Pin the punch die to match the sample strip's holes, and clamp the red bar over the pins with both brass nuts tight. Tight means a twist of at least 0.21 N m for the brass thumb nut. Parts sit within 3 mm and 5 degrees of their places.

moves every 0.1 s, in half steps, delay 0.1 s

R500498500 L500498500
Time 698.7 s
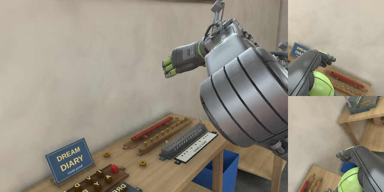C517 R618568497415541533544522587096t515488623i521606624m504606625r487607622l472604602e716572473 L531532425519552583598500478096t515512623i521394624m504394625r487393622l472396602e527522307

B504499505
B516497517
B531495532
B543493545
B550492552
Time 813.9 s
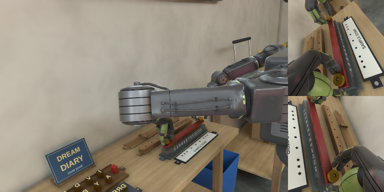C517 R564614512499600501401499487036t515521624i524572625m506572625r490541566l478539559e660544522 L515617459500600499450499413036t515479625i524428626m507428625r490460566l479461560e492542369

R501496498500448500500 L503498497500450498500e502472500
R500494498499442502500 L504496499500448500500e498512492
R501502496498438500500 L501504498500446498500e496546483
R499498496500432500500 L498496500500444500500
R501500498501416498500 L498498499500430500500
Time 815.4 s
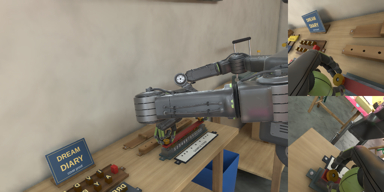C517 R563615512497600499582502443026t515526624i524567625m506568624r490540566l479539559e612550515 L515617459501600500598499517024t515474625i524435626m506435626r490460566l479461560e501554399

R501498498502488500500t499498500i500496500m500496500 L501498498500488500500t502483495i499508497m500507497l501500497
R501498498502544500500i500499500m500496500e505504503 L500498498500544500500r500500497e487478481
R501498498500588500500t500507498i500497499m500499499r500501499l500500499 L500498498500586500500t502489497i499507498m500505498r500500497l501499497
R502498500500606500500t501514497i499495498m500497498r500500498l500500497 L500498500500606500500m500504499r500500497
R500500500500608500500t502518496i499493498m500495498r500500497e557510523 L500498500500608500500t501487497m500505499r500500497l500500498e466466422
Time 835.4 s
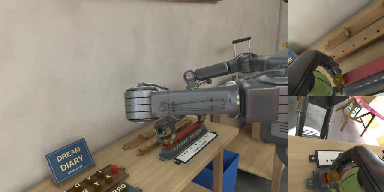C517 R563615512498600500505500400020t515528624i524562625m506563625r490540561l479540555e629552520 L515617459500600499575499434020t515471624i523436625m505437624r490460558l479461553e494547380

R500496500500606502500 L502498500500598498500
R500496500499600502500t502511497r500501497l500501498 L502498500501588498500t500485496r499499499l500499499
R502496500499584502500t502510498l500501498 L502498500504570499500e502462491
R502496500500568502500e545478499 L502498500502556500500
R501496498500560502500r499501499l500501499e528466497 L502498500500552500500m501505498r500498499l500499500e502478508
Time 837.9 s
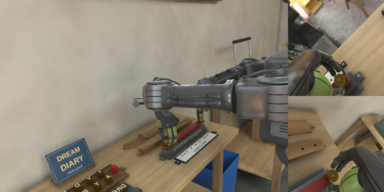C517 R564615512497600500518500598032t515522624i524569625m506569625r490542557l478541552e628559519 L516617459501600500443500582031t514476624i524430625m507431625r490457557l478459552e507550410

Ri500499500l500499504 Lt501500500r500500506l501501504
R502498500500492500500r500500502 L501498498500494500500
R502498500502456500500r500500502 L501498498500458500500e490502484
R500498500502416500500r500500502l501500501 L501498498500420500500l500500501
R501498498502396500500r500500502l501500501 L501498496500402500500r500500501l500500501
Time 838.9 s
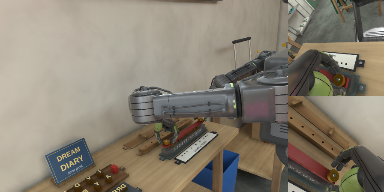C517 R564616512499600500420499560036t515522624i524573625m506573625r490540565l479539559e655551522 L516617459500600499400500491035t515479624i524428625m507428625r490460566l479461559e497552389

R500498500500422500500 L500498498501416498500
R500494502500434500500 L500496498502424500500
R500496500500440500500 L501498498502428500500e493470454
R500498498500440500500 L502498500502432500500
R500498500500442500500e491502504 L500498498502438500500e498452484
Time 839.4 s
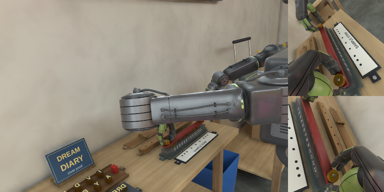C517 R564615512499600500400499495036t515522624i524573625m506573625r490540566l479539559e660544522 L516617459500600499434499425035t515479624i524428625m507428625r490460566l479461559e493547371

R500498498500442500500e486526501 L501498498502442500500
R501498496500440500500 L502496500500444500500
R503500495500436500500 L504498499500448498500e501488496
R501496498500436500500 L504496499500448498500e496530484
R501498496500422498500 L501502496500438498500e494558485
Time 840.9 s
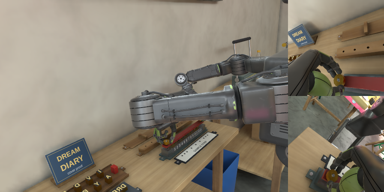C517 R563615512498600499578501437023t516527625i524565625m506565625r490540566l479539559e613551515 L515617459501600500599499487022t514473625i524435625m507436625r490460566l479461559e498555392

R504500499r500500497l501500497 L502500500t503484495i499506498m500506497
R503500497502524500500t500515496i499493499m500495499r500500497 L501502498498520500500m500505498r500500497
R503500497502568500500l501501498 L499500496498560500500t503484496i500506499m500507498r500500497l501500498
R503500497500590500500r500500497l501500498e530514513 L497498497500580500500t502485496l501500498e472468445
R501500498500596500500i499495498r500500497l500500498 L498498499500584500500t500486496r500500497l500500498
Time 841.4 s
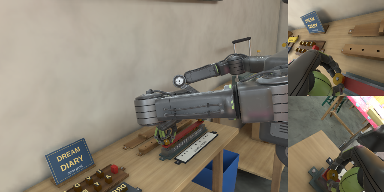C517 R563615512498600500584501445020t516529624i523564625m507564624r490540561l479539556e612551514 L516617459501600500600499498020t515470623i523435624m506436624r490460562l479461556e499556395

R501500498502596500500t501516495l500500498 L498500499500584500500t500485496m500505499r500500497l500500498
R501500498502598500500r500501497l500500498e568506524 L498500500500586500500l500500498e480474427
R501500498500598502500 L498500500500586500500r500499497l500499498
R501500498500598502500l500501498 L500500500500584500500
R501500498500598500500e593496516 L500500500500580500500
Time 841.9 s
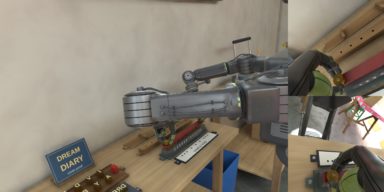C517 R563615512498600500520500402020t516528624i523564624m507564624r490541558l479540553e628553520 L515617459500600500576499435020t515471624i524436625m506437624r490460559l479461553e494549377

R501500498500598500500r499501499 L500500500500576500500r499499499l500499499
R501500498500598500500 L500500500500572500500
R501500498500594502500t503516496m499495498r500501499l500501499e579484503 L500500500502566500500e497466488
R501500496500564502500 L500500500502544500500r500498499l500499499
R499498496499528502500
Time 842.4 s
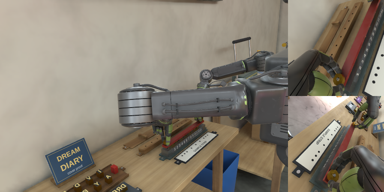C517 R563615512499600500430499428020t514529624i523564624m506564624r490542556l478541551e650551523 L515617459500600499510499401020t515471624i524436625m506437624r490458557l478459552e492542367

Rt506515496r499501500 L500500500500504498500
hold
Lt498485495
R499498496500502502500t507518495i499495499m500494498 L502500500500502500500t498483495i499507498m500505498
R499500496502518500500t508529489i498489497m500489496l500500501 L502500500500518500500t500472489i498512496m499510495r500500501l501500501
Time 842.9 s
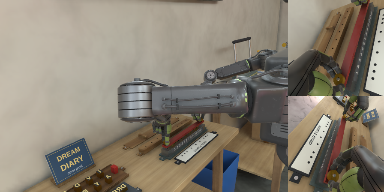C517 R563615512498600500422498438020t514529624i523563624m506564624r489543556l478542551e653550523 L515618459501600499502499400020t516471624i524436625m506437624r490457556l478458551e492540367

R499500496502540500500t509535484i498486495m500486493 L502500500500536500500t501466485i498515495m499513494e502472510
R500498498500552502500i498486495e522484499 L502500500500546500500t501466485
R501498498500554502500t508537483i498484494m499485493l501500500 L502498500500550500500t501465484i498517494m500514494r500500499e499518504
R499498496500552500500t509535484m499484493 L502498501500552500500t502466485l500500499
R499498496500546502500e508482500 L504498499502550500500e500560498
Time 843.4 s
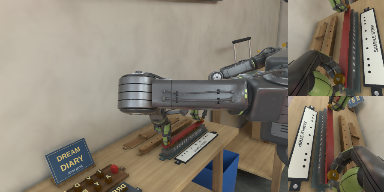C517 R564615512498600500406498467018t514531623i524563624m506563624r489543556l478542551e658547522 L515618459500600499471499404018t515470624i524436625m505439624r490457557l479458552e493538369

R498498499500526502500 L504498499502532500500
Rt512536483
R500498498
hold
R500498498500508500500t514536483i496484494 L504498499500506500500
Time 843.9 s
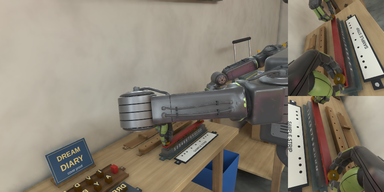C517 R564616512498600500401498487016t512531623i525562624m505562624r489543556l478542551e659545522 L515618459501600500450500413017t515470624i524436625m506439624r490457556l478458551e492546368

R500498498502526500500 L504498499498524500500
R500498498502544501500 L504498499498544500500t500465484
R500498498500554502500 L506498499500554500500
R500498498500552502500 L505498497500552500500
R500498500500532502500t515536482 L505498497500532500500
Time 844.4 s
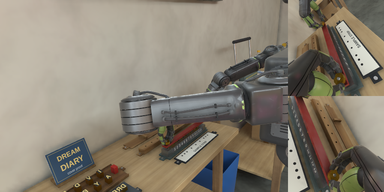C517 R564616512499600500401499513017t512531624i525562624m505563624r489543556l478542551e660546522 L515618459500600500429500429017t517470624i524436625m506440624r490457556l478458551e493550372

hold
R500498500 Lt497466484i496519493
Rt517537482i495484494
R498498500502508500500 L506498499498508500500
R498498500502524500500 L506498499498528500500
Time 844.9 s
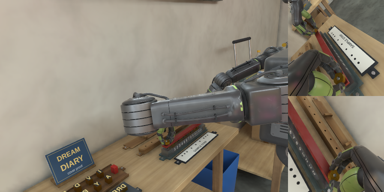C517 R564616512498600500403498526016t512531623i525561624m505563624r489543556l478542551e660547522 L515618459500600500421500439017t518469624i525436625m505440624r490457556l478458551e493551374

R500498500500536502500 L506498499500542500500t496466484
R500498498500528502500t517537482i497482493m500486494 L505498497500530498500
Lt493466485m501511495
hold
hold
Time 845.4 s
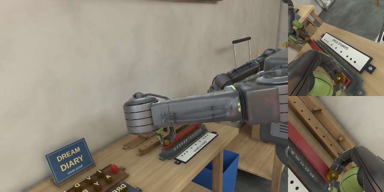C517 R564616512498600500410498543017t512530624i523563625m506562624r489543556l478542551e659549522 L515618460501600500410501456016t519469624i524435625m505441624r490457556l478458551e494553379

R499498496500522500500t518536483 Lt494475490i498514495m500508496
R499498496500538500500e472506503 Lt498492498i499504499m500502499
R499498494500530502500 Lt500501500i500499500m500499500
Lt500503500i500496500m500496500
Rt518535484m500488495 L505498495t499505499i500495500m500493500
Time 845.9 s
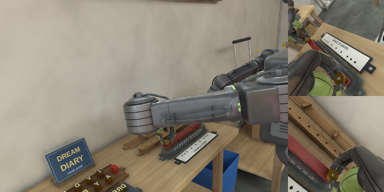C517 R564616513498600500419498558017t512530624i523563625m505561624r489543556l478542551e656550522 L515617460501600500410501456019t520471624i524435625m505441624r490457556l478458551e494553379

Lt497509500i500490500m501486501r500501502l500501501
Lt496508500i500495500m501488501r500502506l501502505
Lt496505500m501493501r500502505l500502504
Rt518533485 L497500497t498500500r500503505l501502506
L497500495r500502503
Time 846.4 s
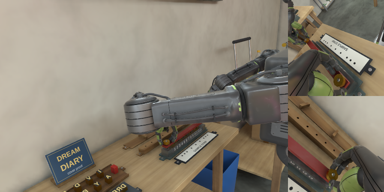C517 R564616513498600501419498559017t513531624i524564625m506561624r489543556l478542551e656550522 L516617460501600500410501457040t516481624i524426625m506426625r490459560l478460554e494553379

Rt518532485m500489495 Lr500501503l501500504
Ll500500502
Lr500500502
Lr500499502l500500501
Rt510517495i498490497m500494498
Rt499500500i500499500m500499500
Rt500498500i500502500m500502500
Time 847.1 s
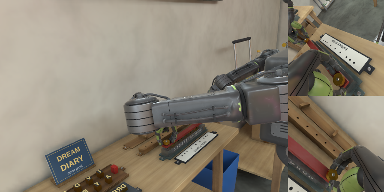C517 R564616513498600501419498559017t512530624i524564625m506561624r489543556l478542551e656550522 L516618459501600500410501457038t516480624i524427625m506426625r490460566l479461560e494553379

Rt501496500i500505500m500504500
R499498494t504490500i500511500m500511500r500499502l500499501
Rt505490500i500509500m500512500r500498504l500500503
Rt504493500i500504500m500508500r500499503l500499504
Rt501499500m501502500r501499506
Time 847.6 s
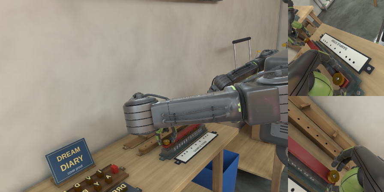C517 R564616512498600500419498559036t514521624i524573625m506571625r489542558l478541552e655550522 L515618459501600500410501457038t516480624i524427625m506426625r490460566l479461560e494553379

Rl501498504
Rr500499505
Rr500500502l501499503
Rr500500502
Rl500500502
R501492498t500498500i500503500m500503500 L501492498t499503500i499497500m500497500e500492506
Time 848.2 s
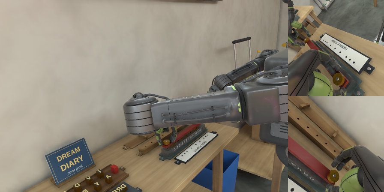C517 R564616512498600500419498559038t515520624i524573625m507573625r490540565l479539558e655550522 L515618459501600500410501457038t516480624i524427625m506426625r490460566l479461560e494553379

R501480498 L501480498e499484502
R500462500i500503500 L502462500
R500442498 L501444498t500501500i500499500
R510426498 L501426487
R529418499 L503418470
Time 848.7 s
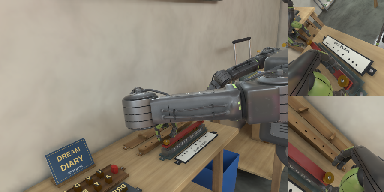C517 R564609512498600501419498559043t515518624i524576625m507576625r490540566l478539560e656547522 L515610459501600500410501457044t515483624i523424625m506423625r490460566l479461560e494549378

R549426498e526484496 L506426451e493462454
R565442496500500498500 L509442436
R565460498e569476481 L509460436
R553470499 L505472447
R532480498 L502482467
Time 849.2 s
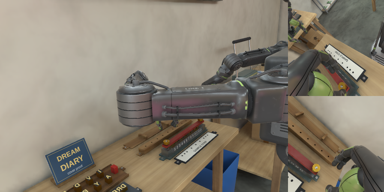C517 R577592512498600501419498559043t515518624i524576625m507576625r490540566l478539560e671541519 L517594447500600500410500457044t515483624i523424625m506423625r490460566l479461560e492541364

L500490485
hold
hold
R501498498
hold
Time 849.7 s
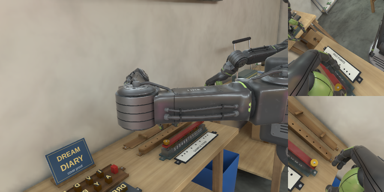C517 R580590512498600500419498559043t515518624i524576625m507576625r490540566l478539560e675540518 L517591442501600500410500457044t515483624i523424625m506423625r490460566l479461560e492541361

hold
R503496497 L504498499
L504498499
hold
hold
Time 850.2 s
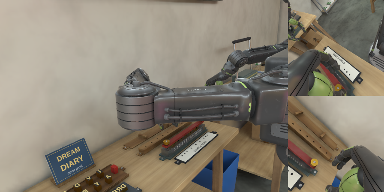C517 R581589511498600500419498559043t515518624i524576625m507576625r490540566l478539560e676540518 L517591442501600500410500457044t515483624i523424625m506423625r490460566l479461560e492541361

hold
hold
hold
hold
hold
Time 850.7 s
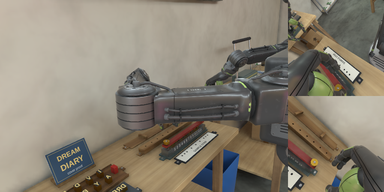C517 R581589511498600500419498559043t515518624i524576625m507576625r490540566l478539560e676540518 L517591442501600500410500457044t515483624i523424625m506423625r490460566l479461560e492541361

hold
hold
hold
hold
hold
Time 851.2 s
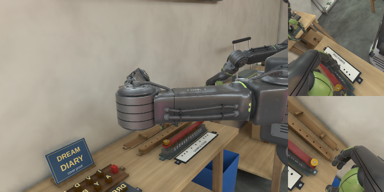C517 R581589511498600500419498559043t515518624i524576625m507576625r490540566l478539560e676540518 L517591442501600500410500457044t515483624i523424625m506423625r490460566l479461560e492541361

done
